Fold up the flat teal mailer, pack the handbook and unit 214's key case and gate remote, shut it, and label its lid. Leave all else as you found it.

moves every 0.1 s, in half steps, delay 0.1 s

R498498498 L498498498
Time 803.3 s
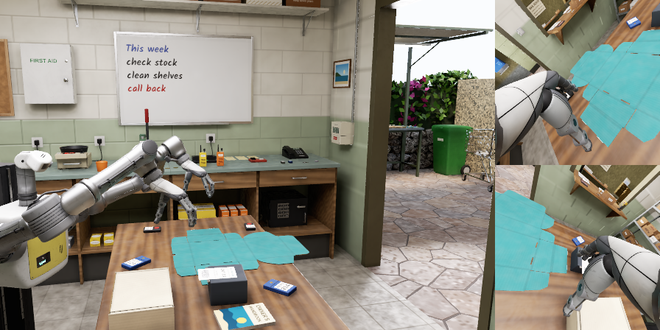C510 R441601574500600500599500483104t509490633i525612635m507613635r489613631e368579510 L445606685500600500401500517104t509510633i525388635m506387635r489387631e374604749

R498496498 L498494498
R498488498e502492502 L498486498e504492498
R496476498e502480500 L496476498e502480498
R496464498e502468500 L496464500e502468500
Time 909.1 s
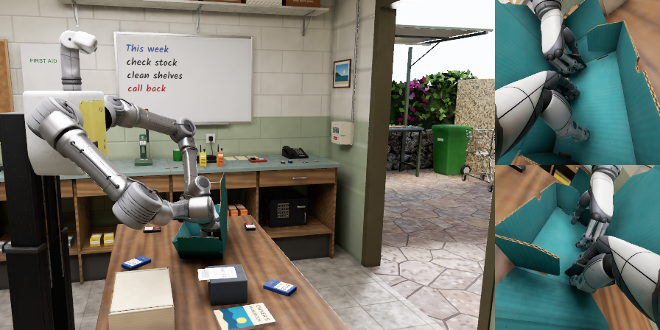C510 R465647619503600498523502597000t517540634i526553635m507554634r489554630e427573518 L461646653506600502453501588065t512488634i525406636m507408635r489407632e423541737

R506526490498500516500t502522491 L494394508500496500500t498509501i501499500m500502501r500504500
R504526490498500516500t502522492 L490426516498490496500t496524503i501489500m500495501r500502500
Rt502522492 L494468512i501487501
Rt502522492r500499499 L498494506
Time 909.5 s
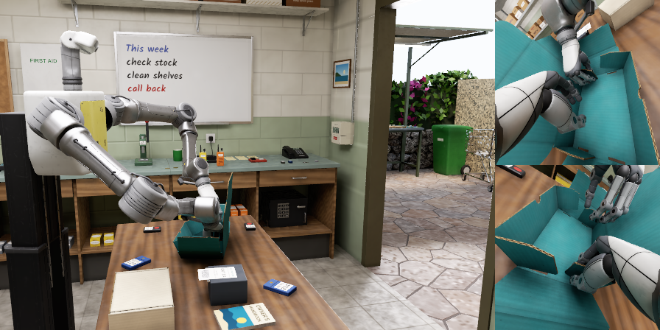C510 R466647619495600497522503597000t517540634i526554635m507554633r489554631e431569519 L460626655507600502449502586044t514476634i525417635m506415635r489412632e422524742

Rt502522492
R502500498500500500500t502522492 L502500498
Rt502522492
Rt502522492
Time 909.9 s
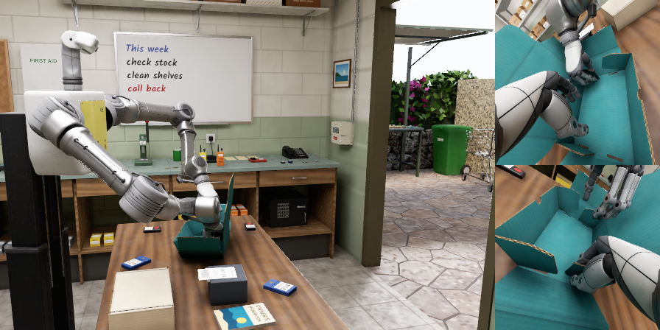C510 R466647618496600497522504597000t517540634i526554635m507554634r489554630e430569519 L460625656508600501448503585058t513486634i525412635m507412635r489412632e420524743

Rt502522492m499495498r500499500
Rt502522492 L494498498
R494506498t502522492
Rt502522492
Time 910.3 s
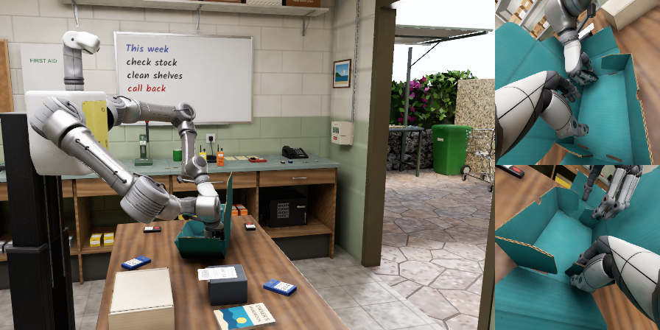C510 R467646619496600497522503597000t517540634i526554635m506554634r489554631e431569519 L460625656508600501448503586058t513486634i525412635m507412635r489412632e420523743

R494510498500500504500t502522492r500498499 L498498500500498498500
R490520498500500510500t502522491 L494484504500494496500
R486530498498502516500t502522491 L486472510498488494500
R486530496498502518500t502522491r500499500 L480472522494480490500
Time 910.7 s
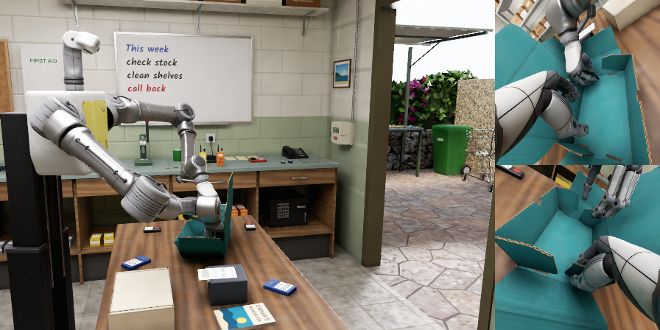C510 R467647619494600498522504597000t517540634i526554635m506554634r489554630e431568519 L460624656509600502447504584058t513486634i525412635m507412635r489412632e419523744

R490526496498500518500t502522491 L476480536492472486500
R490526496498500516500t502523491 L474486544492466484500
Rt502523491 L474488546492466484500
R488526496t502523491 L472490546492466484500e430522533
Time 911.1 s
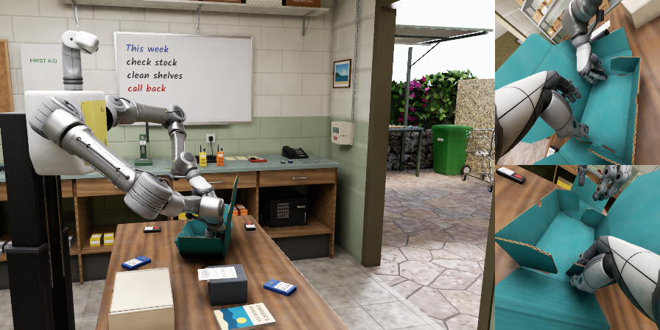C510 R466647619488599498522505598000t517539634i525553635m506553633r489554630e433566521 L456619663518598499433513573058t513486634i525412635m507412635r489412632e406527752

Rt502523491 L472490546492466484500e438518525
Rt502523491 L472490546492466484500e442516521
Rt502523491 L473490548492466484500e446514517
Rt502523491 L472490546492466482500e452512515
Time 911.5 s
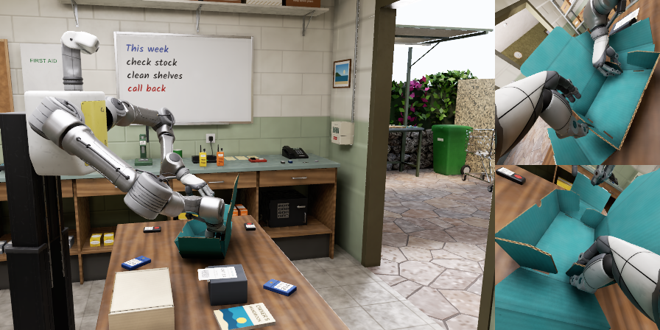C510 R466647619488599498522505598000t517539634i525553635m506553633r489553630e433566521 L450616672529596499419525553058t513486634i525412635m507412635r489412632e392531759

Rt502523491 L472490546492466482500
Rt502523491 L470490544492466484500
Rt502523491 L472492546492464484500
Rt502523491 L472496544494464484500
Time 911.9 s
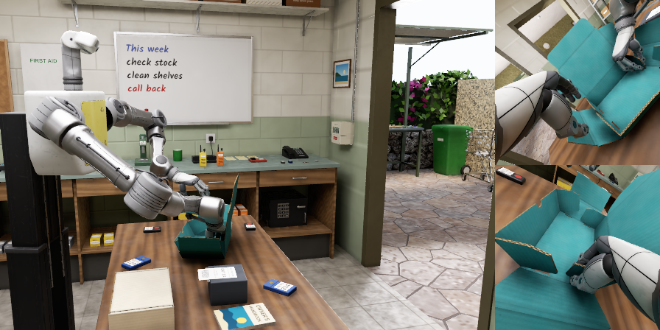C510 R466647619488599498522505597000t517539634i525553635m506553633r489553630e433566521 L445613682540592502412538531058t513486634i525412635m507412635r489412632e381533761

Rt502523491 L474500542494466484500
Rt502523491 L476508540494466484500
Rt502523491 L480518540492464484500
Rt502523491 L482528538492464484500e488554488
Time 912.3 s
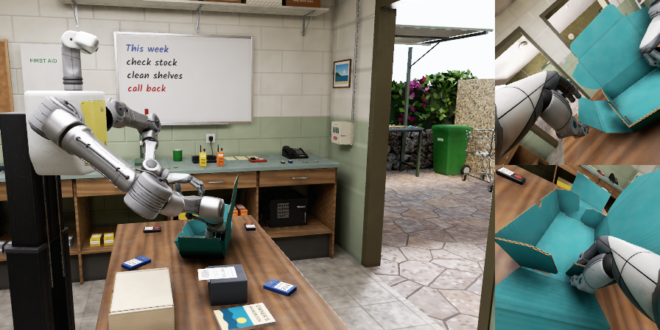C510 R466647619488599498522505597000t517539634i525553635m506553633r489553630e433566521 L440613692549587508413549506058t513486634i525412635m507412635r489412632e375537762

Rt502523491 L482534536494466484500
Rt502523491 L482540532494466484500
Rt502523491 L486538528494468484500
Rt502523491 L490524518496480490500
